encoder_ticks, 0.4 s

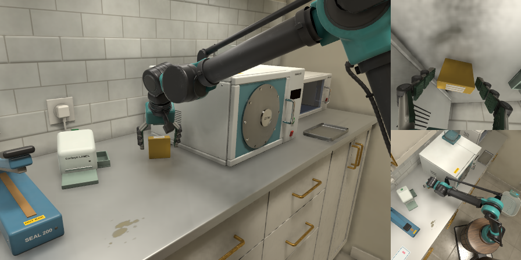R joints -48 28 114 -15 69 38, 769 480 942, 42 9 -90, -22 98 0, 98. Camera -101 358 1274, 95 0 -31, 1 -100 2
1505,2365,3343,1873,2836,2477,98

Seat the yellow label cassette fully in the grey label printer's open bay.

1505,2366,3341,1873,2838,2477,58
